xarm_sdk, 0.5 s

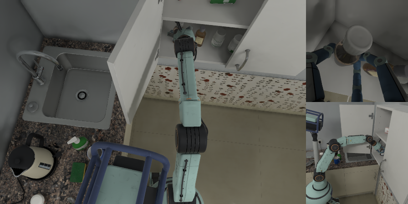R 704 31 382, 75 -6 -66, -8 -100 1, 34, tips 0 -58 146, 8 4 145, -8 5 145. Camera -6 146 1341, 34 1 -94, 7 -100 2
arm.set_servo_cartesian([703.7, 31.5, 381.8, 179.4, -48.7, -4.1])
arm.set_gripper_position(206)
arm.move_thumb(0.0, -57.7, 146.1)
arm.move_index(7.6, 4.3, 145.3)
arm.move_middle(-7.8, 4.8, 145.2)

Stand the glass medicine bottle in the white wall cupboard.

arm.set_servo_cartesian([704.0, 31.5, 377.1, 179.6, -48.7, -4.2])
arm.set_gripper_position(116)
arm.move_thumb(0.0, -36.6, 144.3)
arm.move_index(1.5, -7.6, 139.2)
arm.move_middle(1.2, -10.2, 136.2)
